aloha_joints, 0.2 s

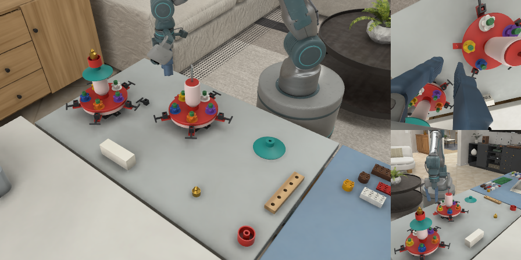R joints 42 18 103 1 58 -7, 429 -343 922, 0 0 -100, 59 81 0, 28. Torso joints 35. Base. Camera 1216 465 1640, -56 -49 -67, -64 77 -3
[0.739, 0.315, 1.794, 0.013, 1.012, -0.115, 0.31, 0.035, 0.000, 0.000, 0.000]

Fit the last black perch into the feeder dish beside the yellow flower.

[0.767, 0.375, 1.766, 0.011, 0.984, -0.596, 0.31, 0.035, 0.000, 0.000, 0.000]
